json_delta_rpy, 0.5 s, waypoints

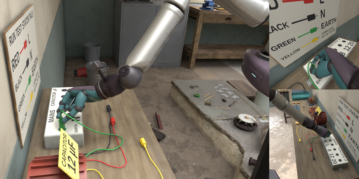R 739 254 93, 45 55 -71, 77 -63 0, 5, tips 15 33 124, 15 62 125, 7 43 73, -10 40 64, -21 39 58. Camera 491 869 509, 6 -90 -44, -99 -10 7

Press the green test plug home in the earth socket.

{"arm": {"position": {"x": 0.5, "y": -0.1, "z": -0.5}, "grip": 0.00, "thumb": {"thumb_x": 0.2, "thumb_y": 5.9, "thumb_z": 0.1}, "index": {"index_x": 0.3, "index_y": -7.5, "index_z": 0.1}, "middle": {"middle_x": -0.1, "middle_y": 0.3, "middle_z": 2.0}, "ring": {"ring_x": -0.1, "ring_y": 0.1, "ring_z": 1.5}, "little": {"little_x": 0.4, "little_y": 0.0, "little_z": 1.5}}}
